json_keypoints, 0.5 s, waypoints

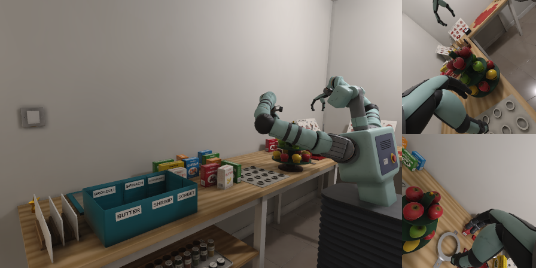R 454 -300 413, 0 0 -100, 100 0 0, 51, tips 12 7 104, 18 71 105, 4 71 105. L 492 112 302, 0 0 -100, -26 96 1, 57, tips 13 -4 105, 18 -74 106, 3 -74 105. Base. Camera -358 1301 479, 79 -60 -15, -60 -80 1
{"right": {"points": [454.1, -300.5, 532.6, 418.8, -300.6, 412.5, 490.1, -300.3, 412.7], "thumb": [12.4, 7.2, 104.3], "index": [18.0, 71.3, 105.3], "middle": [3.5, 70.9, 105.0]}, "left": {"points": [492.4, 111.1, 421.5, 481.8, 148.9, 301.7, 502.1, 74.4, 301.3], "thumb": [12.8, -4.2, 104.6], "index": [17.8, -74.0, 105.7], "middle": [3.3, -74.0, 105.3]}, "base": [0.0, 0.0, 0.000]}

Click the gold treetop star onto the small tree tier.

{"right": {"points": [454.2, -299.6, 532.8, 418.2, -299.9, 412.7, 490.6, -299.7, 412.9], "thumb": [12.5, 6.4, 104.3], "index": [17.9, 71.5, 105.3], "middle": [2.8, 71.0, 104.9]}, "left": {"points": [492.3, 111.9, 421.4, 481.7, 149.9, 301.6, 502.2, 74.7, 301.3], "thumb": [12.9, -3.8, 104.6], "index": [17.8, -74.2, 105.7], "middle": [3.4, -73.9, 105.4]}, "base": [-27.6, 122.5, -0.056]}
